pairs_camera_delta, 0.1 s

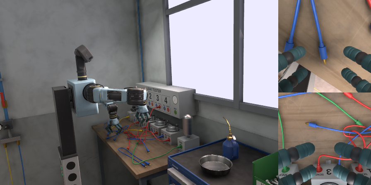R 28 218 1503, 7 98 17, -43 -12 89, 23, tips 18 -20 109, 19 20 109, -19 20 109, -19 -20 109. L -201 338 1751, 8 98 17, 92 0 -39, 51, tips 19 33 120, 19 -34 120, -19 -34 120, -19 34 120. Base. Camera 674, -7 -98 -17

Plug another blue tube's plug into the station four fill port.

R: position x=+0 y=+0 z=+0 grip=-1 thumb thumb_x=+0 thumb_y=+0 thumb_z=+0 index index_x=+0 index_y=+1 index_z=+0 middle middle_x=+0 middle_y=+0 middle_z=+0 ring ring_x=+0 ring_y=+0 ring_z=+0 | L: position x=+0 y=+0 z=+0 grip=-15 thumb thumb_x=+0 thumb_y=-8 thumb_z=-11 index index_x=+0 index_y=+9 index_z=-10 middle middle_x=+0 middle_y=+9 middle_z=-10 ring ring_x=+0 ring_y=-9 ring_z=-10 | base forward=+0 left=+0 turn_left=+0.0
